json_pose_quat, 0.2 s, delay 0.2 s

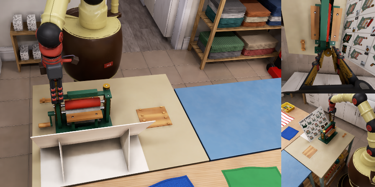R 505 -462 208, -1 -1 -100, 96 -28 0, 28. Base. Camera 1307 -782 1017, -53 51 -68, 62 78 11
{"arm": {"position": [0.505, -0.462, 0.208], "rotation": [0.001, 0.800, 0.600, -0.004], "gripper": 0.028}, "base": [0.000, 0.000, 0.000]}

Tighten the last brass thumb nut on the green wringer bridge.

{"arm": {"rotation": [0.000, 0.851, 0.525, -0.004], "gripper": 0.014}}
